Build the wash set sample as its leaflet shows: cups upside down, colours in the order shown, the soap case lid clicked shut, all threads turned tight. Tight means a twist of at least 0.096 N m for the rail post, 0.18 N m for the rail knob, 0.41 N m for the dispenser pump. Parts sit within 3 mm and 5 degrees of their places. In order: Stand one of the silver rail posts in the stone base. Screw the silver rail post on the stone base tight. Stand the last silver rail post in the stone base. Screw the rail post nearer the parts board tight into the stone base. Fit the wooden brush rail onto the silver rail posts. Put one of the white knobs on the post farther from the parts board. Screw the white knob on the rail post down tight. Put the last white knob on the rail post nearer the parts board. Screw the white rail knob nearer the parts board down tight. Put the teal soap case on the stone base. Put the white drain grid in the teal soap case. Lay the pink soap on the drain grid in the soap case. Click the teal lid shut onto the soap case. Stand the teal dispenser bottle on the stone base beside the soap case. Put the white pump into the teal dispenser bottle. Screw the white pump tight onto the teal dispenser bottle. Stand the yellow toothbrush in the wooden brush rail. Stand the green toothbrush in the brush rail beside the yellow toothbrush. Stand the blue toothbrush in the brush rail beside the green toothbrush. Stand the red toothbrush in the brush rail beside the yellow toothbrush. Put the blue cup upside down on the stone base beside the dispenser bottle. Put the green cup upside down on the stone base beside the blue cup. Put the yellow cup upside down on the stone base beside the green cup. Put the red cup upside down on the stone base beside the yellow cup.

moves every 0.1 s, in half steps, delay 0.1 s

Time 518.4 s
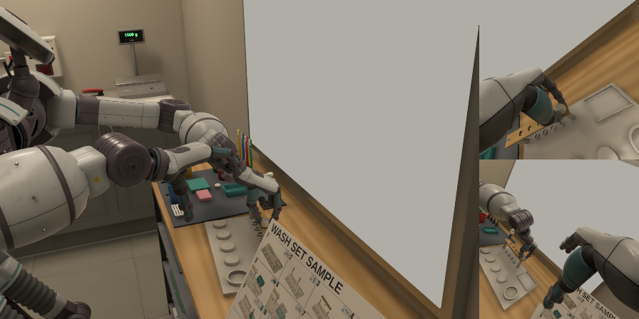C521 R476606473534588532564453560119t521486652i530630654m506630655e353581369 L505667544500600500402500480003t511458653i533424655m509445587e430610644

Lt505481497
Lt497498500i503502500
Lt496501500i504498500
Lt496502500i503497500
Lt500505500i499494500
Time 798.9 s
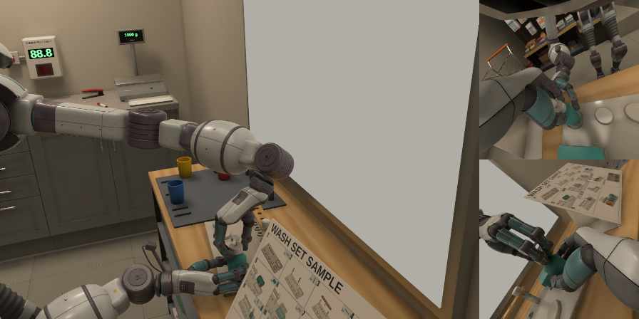C521 R484678505574509566567500426045t521527653i533592654m509592654e330692432 L485666507499600498588502548026t522466653i534420654m509419655e420600574

L496504498504520500500
hold
L499504497502502501500
R504502502
hold
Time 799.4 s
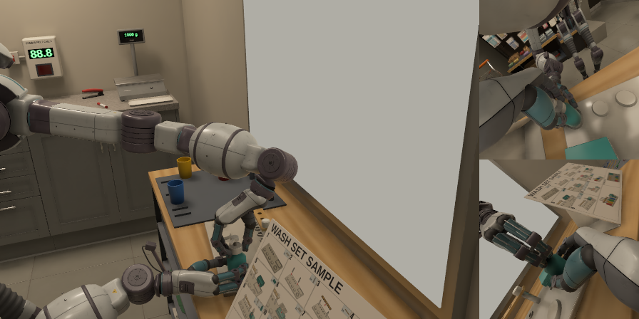C521 R484678505574509567567500426045t521527653i533592654m509592655e329692431 L485666507499600499595501531026t522466653i534420654m509419655e419599564

L500500500500500500500
hold
hold
hold
hold
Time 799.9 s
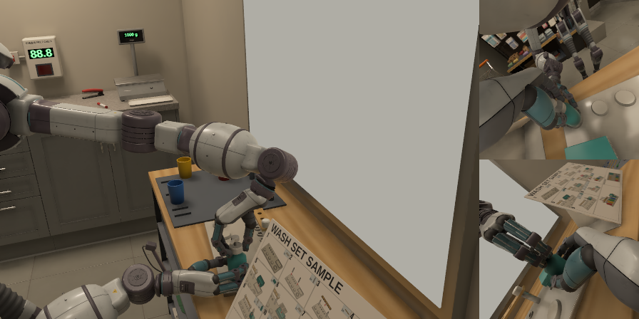C521 R484678505574509567567500426045t521527653i533592654m509592655e330692431 L485666507499600499595501530026t522466653i534420654m509419655e419599564

L500500500
hold
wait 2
Lt500485496i499505498m500507497
L497502496t500495499i500502499m500502499
L497504494t500501500i500499500m500499500
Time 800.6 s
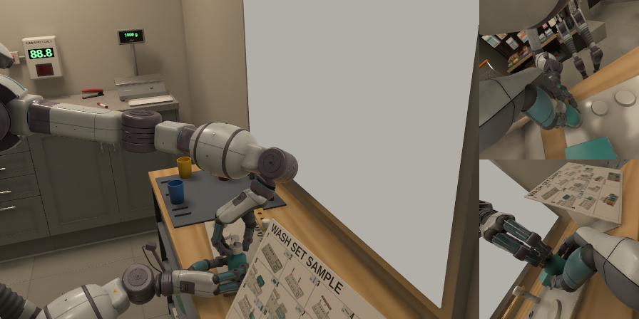C521 R484678505574509567567500426045t521527653i533592654m509592655e330692431 L485666507499600500595501531027t522467653i534420654m509419655e419599564

hold
Li500499500m500499500
Lt499500500i500499500m500498500
Lt499501499i500497500m500496500
Lt499505499i500493500m500494500
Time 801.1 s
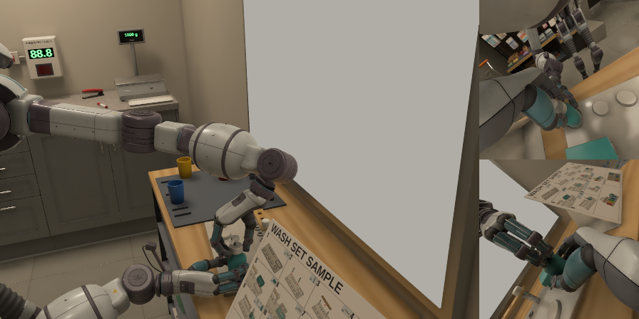C521 R484678505574509567567500426045t521527653i533592654m509592655e330692431 L485666506499600500595501530032t522470654i534419654m509417654e419599564

Lt499508499i500490500m500491500
Lt499511499i500489500m500490500
Lt500506500m500493500
Rt502528493m499486496 Lt500501500
hold
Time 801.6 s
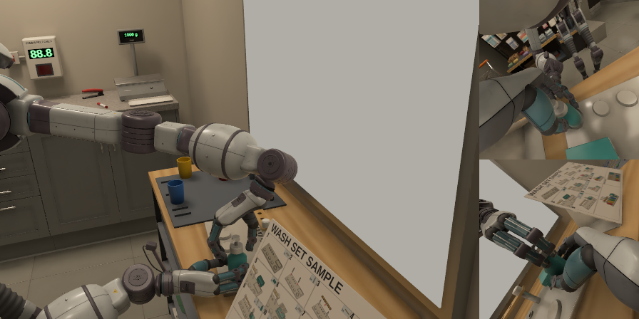C521 R485678505574509567567500426045t521527653i533592654m509592655e330692431 L485666506499600499595501530056t521481653i534405654m509405655e419599564

hold
L500500500502498501500i499500500
L500500500502486501500
L501500498500470500500
L503502504498448499500
L503502504498430499500e506522628
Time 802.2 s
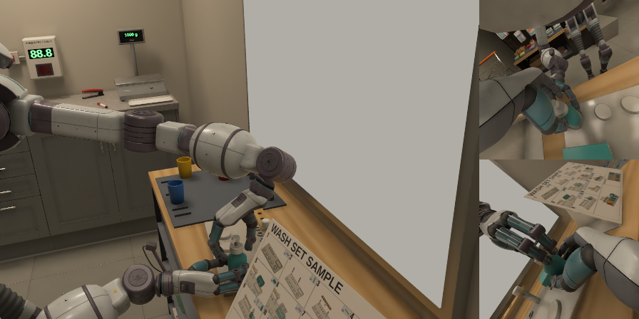C521 R485678505574509567567500426045t521527653i533592654m509592654e330692431 L485666505499600501589501545054t521480653i533405654m509404655e420600568

L502500505498416499500
L501498503498408499500
L501498503496406498500e483516638
L500498500496408500500
L500496500494416499500e483478604
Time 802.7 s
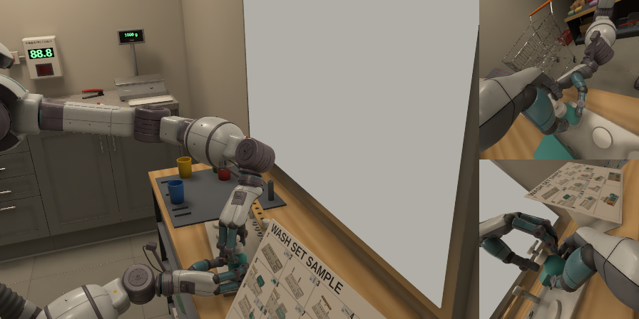C521 R485678505574509567567500426045t521527653i533592654m509592654e330692431 L485666506499600502529498596054t521480653i533405654m509404655e419605603

L500500500495424497500
L502498501497428496500e488454564
L500500500496434498500
L500498500496440498500e495448531
L499502502498442499500e496468520
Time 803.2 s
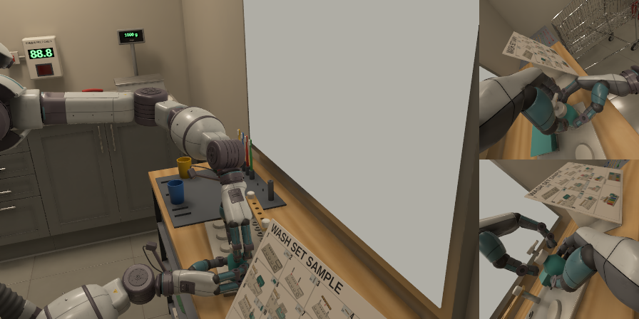C521 R485678505574509567567500426045t521527653i533592654m509592654e330692431 L485666506499600500462499592054t521479653i533405654m509404655e416595622

L499500502499442497500e493514517
L498502499499438497500e494540508
L500502500499434497500
L502498501501430498500
L500500500501424498500
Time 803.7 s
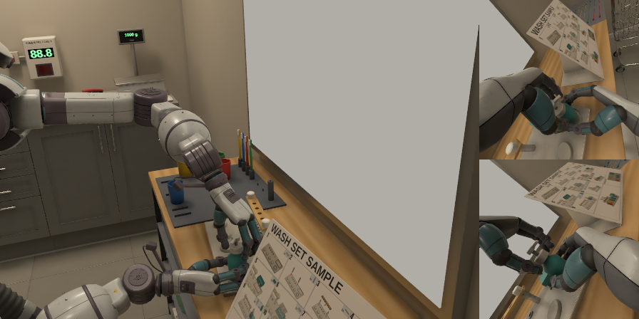C521 R485678505574509567567500426045t521527653i533592654m509592654e330691431 L485666506499600500417499556054t521479653i533405654m509404655e415596624

L499498497501418498500e515504451
L499500497501410498500
L499500497503410499500e520508420
L498502499503414499500
L500500500505430498500
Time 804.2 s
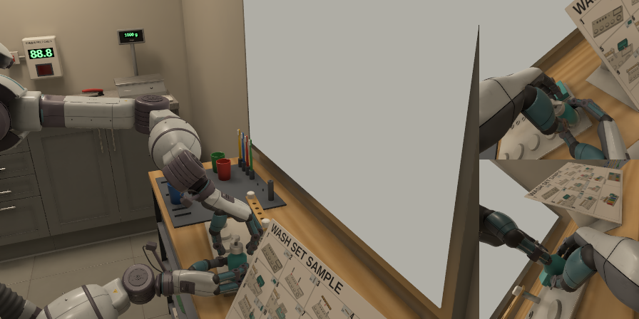C521 R485678505574509567567500426045t521527653i533592654m509592654e330692431 L485666506499600498402498481054t521479653i533405654m509404655e418599611

L500500500505452498500e509502441
L500498500504472500500
hold
hold
hold
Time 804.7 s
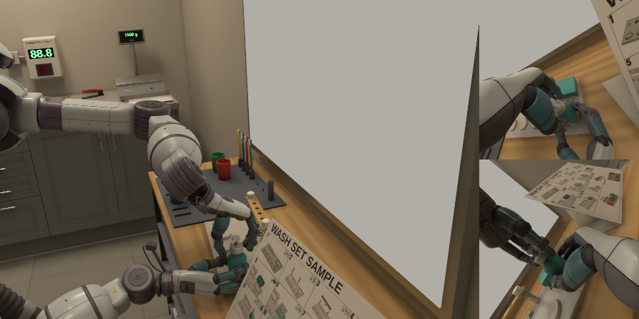C521 R485678505574509567567500426045t521527653i533592654m509592654e330692431 L485666506499600500413499451054t521479653i533405654m509404655e420601599

hold
Lt500497500i500503500m500504500
Lt500495500i500504500m500505500
Li500504500m500505500
Lt500496500i500504500m500505500
Lt500497500i500504500m500505500
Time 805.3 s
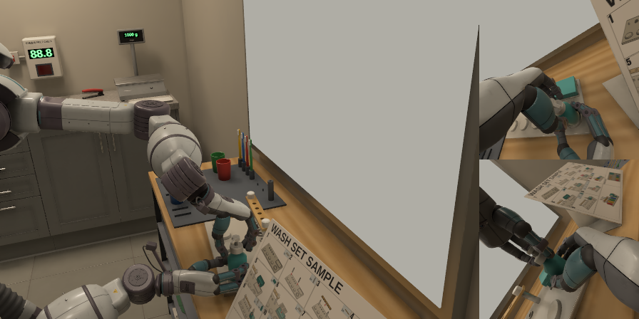C521 R485678505574509567567500426045t521527653i533592654m509592654e330692431 L485666506499600501413500451045t521475653i533409654m509410655e420600599

Lt500497500i500504500m500505500
Lt500497500i500504500m500505500
Lt500497500i500504500m500505500
Lt500497500i500504500m500500499
Lt500497500i500504500m500499499
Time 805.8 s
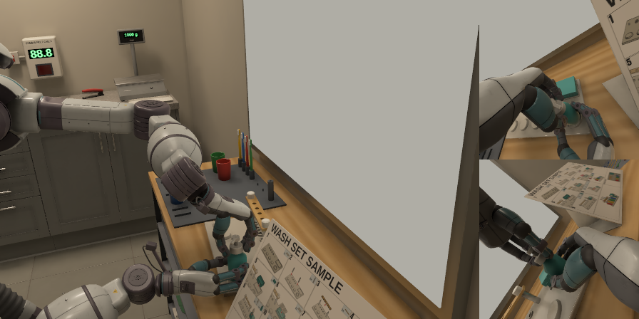C521 R484678505574509567567500426045t521527653i533592654m509592654e330692431 L485666506499600501413500451035t522471653i533416654m509416655e420600599

Lt500497500i500504500
Lt500496500i500499500
hold
Lt500496500
hold
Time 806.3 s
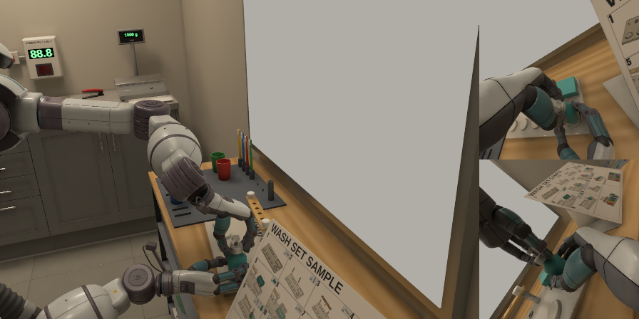C521 R485678505574509567567500426045t521527653i533592654m509592654e330692431 L485666506499600501413500451031t522466653i533416655m509414654e420600599

Lt500498500i500502500m500501500
Lt500492498i500505499m499505499
Lt501485496i499508498m499508498
L500502500500506500500t501483495i499508498m499508497
L500502500500520500500t502483495i499509498m500509497
L502500501500538500500
L502500501500558500500t501484496e491486559
L501502503500572500500m500508498
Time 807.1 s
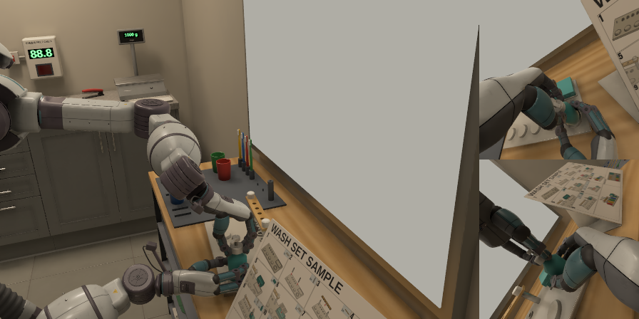C521 R485678505574509567567500426045t522527653i533592655m509592654e330692431 L485666506499600501406500465026t522464653i534418654m509416654e419600603

L501502503499582502500e485488576
L501502503499586502500
L501502503497586501500e484490564
L502502501497580501500e487480550
L504502502497572501500e492474532
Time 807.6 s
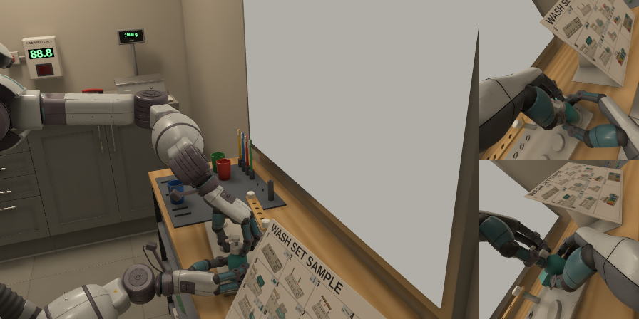C521 R485678505574509567567500426045t522527653i533592655m509592655e330692431 L484666506500600503407499538026t522464653i534419654m509417654e416596621

L504502502499568502500
L502502501499564502500
L502502501498562504500
L504504502498562504500
L502504501498562504500
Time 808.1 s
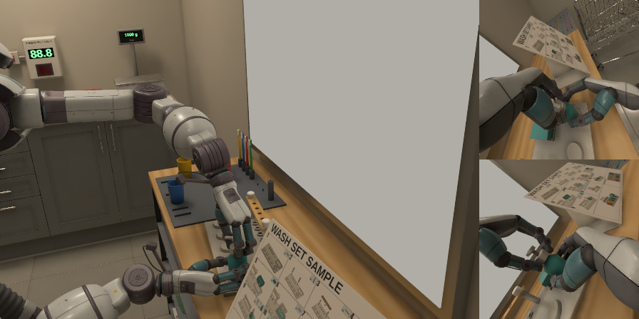C521 R485678505574509567567500426045t522527653i533592655m509592655e330692431 L484666507501600502448499585026t522464653i534419654m509417654e415594625

L500504500499564502500e507526470
L501504498499568502500
L503504499501572503500e513526437
L501504498501578503500t499483495
L501504498501582503500
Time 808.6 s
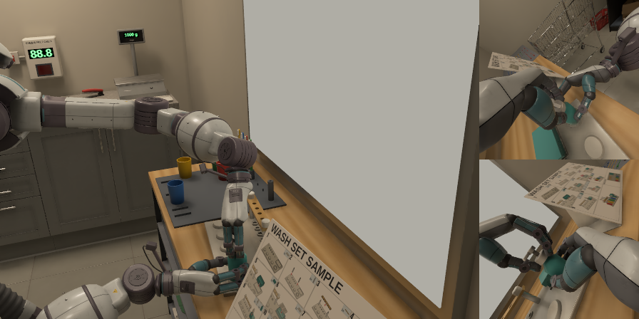C521 R485678505574509567567500426045t522527653i533592655m509592655e330692432 L485666507502600501507499600026t523464653i534419654m509417654e416602616

L500504496504586502500e518500385
L500504496504586502500
L498504495504584502500e512478366
L498504495504580502500
L498504495504568502500
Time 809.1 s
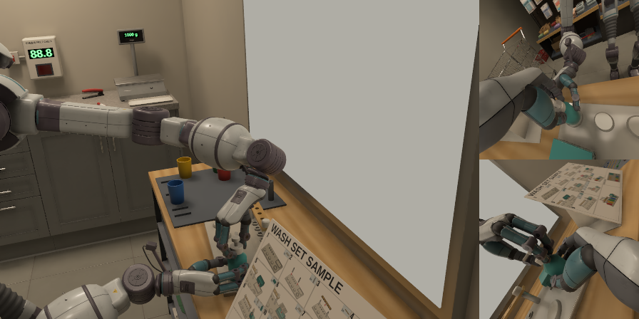C521 R485678505574509567567500426045t522527653i533592655m509592655e330692432 L485666507502600498575500566026t522465653i534419654m509417654e420602587

L498504495504550500500
L497504496504532500500
hold
hold
L502500501500500500500
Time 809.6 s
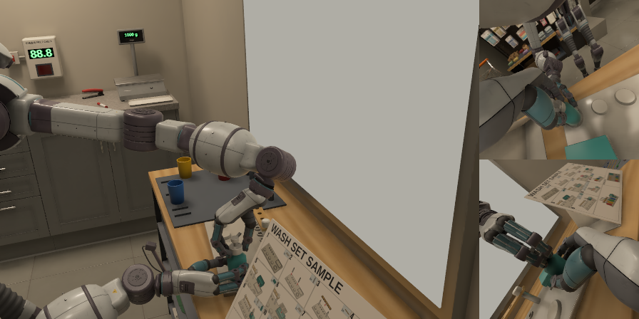C521 R484678505574509567567500426045t522527653i533592655m509592655e329692432 L486666507501600499595499531026t522465653i534419654m509417654e420599568

hold
hold
hold
Lt499484495i499507498m500506497
L499502497t499492498i499503499m500503499
L497504496502502501500t500501500i500500501m500500501
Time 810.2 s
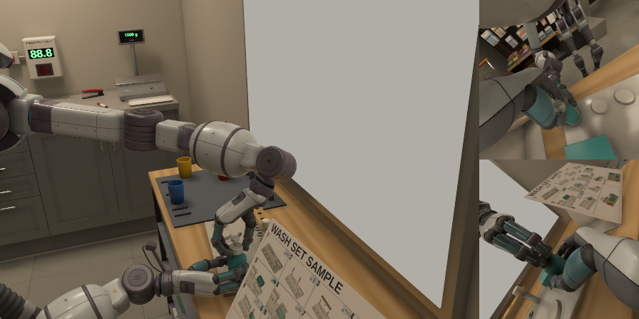C521 R484678505574509567567500426045t522527653i533592655m509592655e330692432 L486666507502600499595499531026t522465653i534419654m509417654e420599568

Li500499500m500499500
Lm500499500
Lt500499500i500499500m500498500
Lt499500500i500498500m500498500
Lt499505500i500494500m500495500
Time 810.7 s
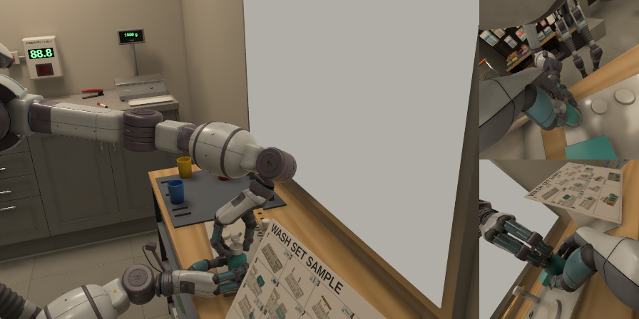C521 R484678505574509567567500426045t522527653i533592655m509592655e330692432 L486666507501600499595499531031t523468653i534417655m509415654e419599567

Lt499510500i500491500m500492500
Lt499513499i500490500m500490500
L500500500t499508500m500494500
Lt500503500
Lt500499500
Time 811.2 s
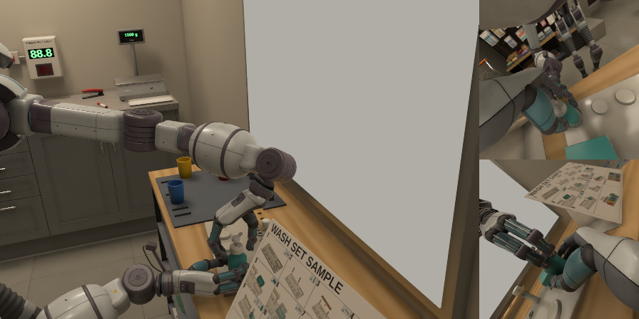C521 R485678505574509567567500426045t522527653i533592655m509592655e330692432 L485666507501600499595499531055t521481653i534406654m509405654e419599567

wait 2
L500500500500492500500
L500500500500478500500
L502500501501456498500
L502502501501434498500e503518608
L501502503498416499500
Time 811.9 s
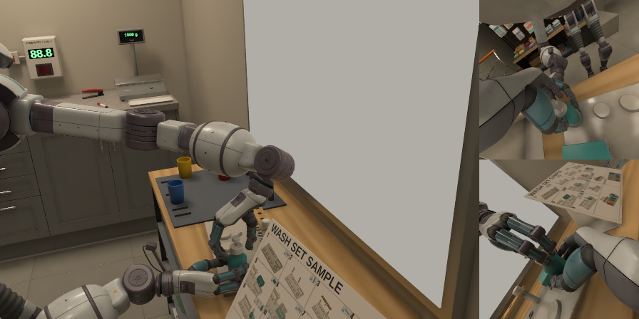C521 R485678505574509567567500426045t522527653i533592655m509592655e330691431 L485666506502600501588498547054t521479653i534405654m509405654e420600574

Rt501527493i499485497m500485496 L501500503496408498500e493522641
L502498501496404500500
L500498500496406500500e480502623
L500498500495412497500e484476607
L500498500495422497500
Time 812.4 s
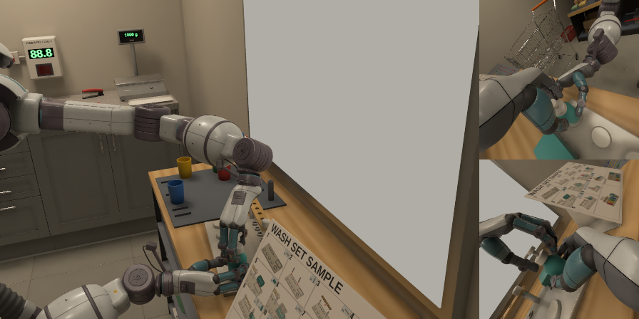C521 R485678505574509567567500426045t522527653i534592655m510592655e330691431 L485667507501600504524496597054t521479653i534405654m509405654e418603607

L498500499495428497500e488460564
L500500500496434498500
L500498500496438498500
L498500499496440498500e495470522
L500500500497440496500e493508517
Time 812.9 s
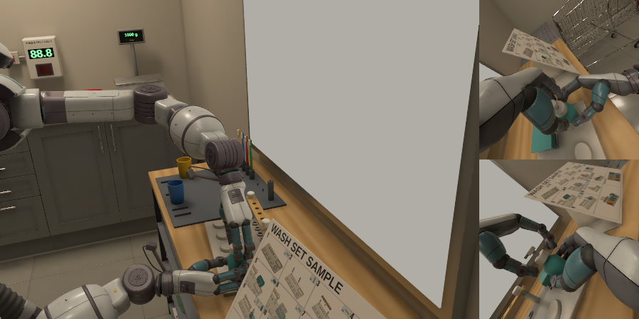C521 R485678505574509567567500426045t522527653i534592655m510592655e330692431 L485667506500600503459497591054t521479653i534405654m509405654e416592622

L500502500499438497500e491556509
L500502500499434497500e489588499
L500500500499426497500e492594482
L500502500499416497500
L501500498502412496500
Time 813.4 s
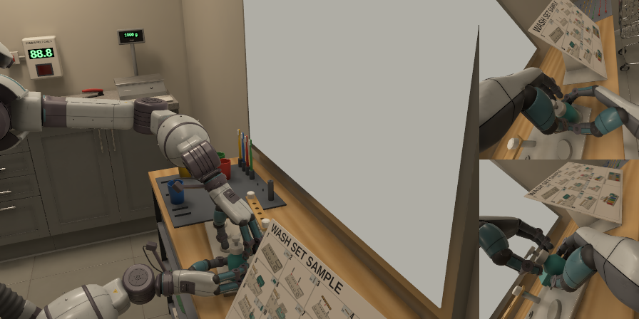C521 R485678505574509567567500426045t522527653i534592655m510592655e330692431 L485666506499600501414498551054t521479653i534405654m509405654e414606623

L499498497502414496500
L497500496502424496500
L498502499504444497500
L500502500505466498500
hold
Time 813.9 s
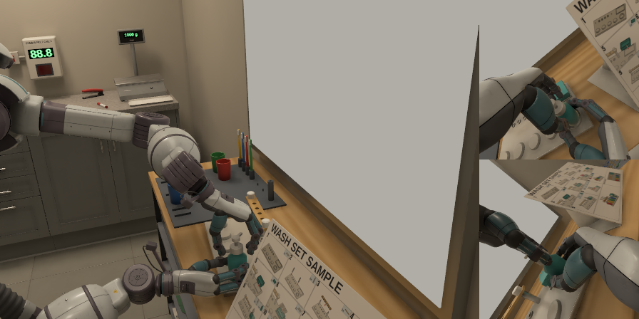C521 R485678505574509567567500426045t522527653i534592655m510592655e330692431 L485666506500600500402500483054t521479653i534405654m509405654e416613609

L500500500503496499500
hold
hold
Lt500497500i500503500m500503500
Lt500495500i500505500m500504500
Lm500504500
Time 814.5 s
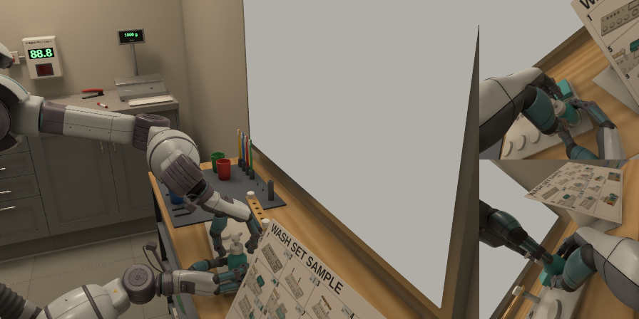C521 R485678505574509567567500426045t521527653i534592655m510592655e330692431 L485667506500600501403501476053t521479653i534406654m509405654e416613606

Lt500496500i500505500m500504500
Lt500497500i500504500m500504500
Lt500497500i500504500m500504500
Lt500497500i500504500m500504500
Lt500496500i500504500m500504500
